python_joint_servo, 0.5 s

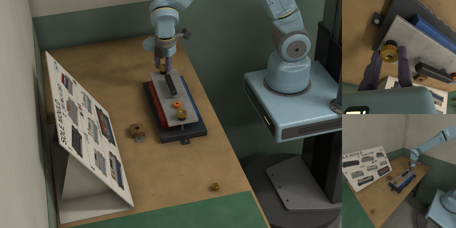R joints 6 19 8 115 -18 53 -53, 492 4 89, 1 0 -100, -69 73 -1, 29. Torso joints 455. Base. Camera 808 1521 1106, -16 -77 -62, -97 24 -4
arm.servo_j([0.104, 0.334, 0.141, 2.001, -0.310, 0.931, -0.928])
arm.gripper.move(0.029)
torso.move(0.455)
base.move(0.000, 0.000, 0.000)

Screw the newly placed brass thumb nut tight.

arm.servo_j([-0.097, 0.362, -0.102, 1.952, -0.205, 0.958, 0.058])
arm.gripper.move(0.023)
